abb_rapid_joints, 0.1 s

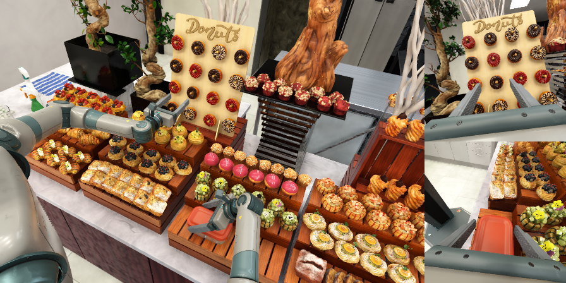R joints 45 19 -50 82 -93 85 -71, 562 20 184, -31 63 -71, 90 44 0, 110. L joints 52 56 -68 115 -26 -81 -89, 740 437 441, 90 44 4, 44 -90 0, 82. Torso joints 858. Camera 186 -477 1079, 50 59 -64, 79 -62 5
T_ROB_R: MoveAbsJ [45.3,19.3,-50.5,82.3,-92.9,85.5,-70.9], vmax, fine, tool0;
T_ROB_R: g_MoveTo 110.2;
T_ROB_L: MoveAbsJ [51.5,56.1,-67.6,114.6,-25.6,-80.8,-88.7], vmax, fine, tool0;
T_ROB_L: g_MoveTo 82.4;
Set_torso [857.7];

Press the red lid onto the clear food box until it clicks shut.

T_ROB_R: MoveAbsJ [45.4,19.5,-50.5,82.4,-92.9,85.6,-70.7], vmax, fine, tool0;
T_ROB_R: g_MoveTo 116.0;
